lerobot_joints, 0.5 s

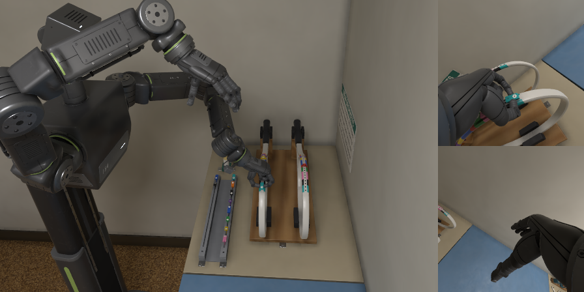R joints 161 31 -125 90 -60 76 -133, 484 -143 722, 0 0 -100, 100 0 0, 81, tips 13 -10 103, 18 89 104, 3 90 105, -11 90 102, -24 88 86. L joints 76 44 -100 111 29 -70 91, 541 147 254, 10 0 -100, -99 -12 -10, 2, tips 15 -28 90, 17 -47 91, 6 -38 52, -9 -36 47, -18 -35 42. Torso joints 891. Base. Camera 683 -836 1097, -23 80 -56, 97 22 -8
{"right_j1.pos": 160.9, "right_j2.pos": 30.6, "right_j3.pos": -125.3, "right_j4.pos": 90.1, "right_j5.pos": -60.3, "right_j6.pos": 75.6, "right_j7.pos": -133.5, "right_grip.pos": 100, "right_thumb_x.pos": 12.5, "right_thumb_y.pos": -10.4, "right_thumb_z.pos": 103.3, "right_index_x.pos": 17.8, "right_index_y.pos": 89.0, "right_index_z.pos": 104.3, "right_middle_x.pos": 3.3, "right_middle_y.pos": 89.6, "right_middle_z.pos": 105.3, "right_ring_x.pos": -10.6, "right_ring_y.pos": 89.9, "right_ring_z.pos": 102.2, "right_little_x.pos": -23.7, "right_little_y.pos": 87.8, "right_little_z.pos": 85.8, "left_j1.pos": 76.5, "left_j2.pos": 44.1, "left_j3.pos": -99.8, "left_j4.pos": 111.4, "left_j5.pos": 29.3, "left_j6.pos": -70.4, "left_j7.pos": 90.8, "left_grip.pos": 3, "left_thumb_x.pos": 15.2, "left_thumb_y.pos": -27.8, "left_thumb_z.pos": 90.0, "left_index_x.pos": 16.5, "left_index_y.pos": -47.4, "left_index_z.pos": 91.3, "left_middle_x.pos": 5.6, "left_middle_y.pos": -38.0, "left_middle_z.pos": 52.3, "left_ring_x.pos": -8.7, "left_ring_y.pos": -35.9, "left_ring_z.pos": 47.1, "left_little_x.pos": -18.4, "left_little_y.pos": -34.9, "left_little_z.pos": 42.4, "t1.pos": 891.4, "forward.pos": 0.0, "left.pos": 0.0, "turn_left.pos": 0.0}

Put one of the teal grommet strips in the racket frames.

{"right_j1.pos": 160.9, "right_j2.pos": 30.6, "right_j3.pos": -125.3, "right_j4.pos": 90.0, "right_j5.pos": -60.3, "right_j6.pos": 75.6, "right_j7.pos": -133.5, "right_grip.pos": 100, "right_thumb_x.pos": 12.5, "right_thumb_y.pos": -10.3, "right_thumb_z.pos": 103.3, "right_index_x.pos": 17.8, "right_index_y.pos": 89.0, "right_index_z.pos": 104.3, "right_middle_x.pos": 3.3, "right_middle_y.pos": 89.6, "right_middle_z.pos": 105.3, "right_ring_x.pos": -10.6, "right_ring_y.pos": 89.9, "right_ring_z.pos": 102.2, "right_little_x.pos": -23.7, "right_little_y.pos": 87.8, "right_little_z.pos": 85.8, "left_j1.pos": 76.5, "left_j2.pos": 44.1, "left_j3.pos": -99.8, "left_j4.pos": 111.3, "left_j5.pos": 29.2, "left_j6.pos": -70.4, "left_j7.pos": 90.8, "left_grip.pos": 6, "left_thumb_x.pos": 15.3, "left_thumb_y.pos": -25.5, "left_thumb_z.pos": 90.3, "left_index_x.pos": 16.4, "left_index_y.pos": -48.5, "left_index_z.pos": 91.4, "left_middle_x.pos": 5.7, "left_middle_y.pos": -38.0, "left_middle_z.pos": 52.3, "left_ring_x.pos": -9.0, "left_ring_y.pos": -35.2, "left_ring_z.pos": 47.0, "left_little_x.pos": -18.1, "left_little_y.pos": -34.9, "left_little_z.pos": 42.3, "t1.pos": 891.4, "forward.pos": 0.0, "left.pos": 0.1, "turn_left.pos": 0.0}
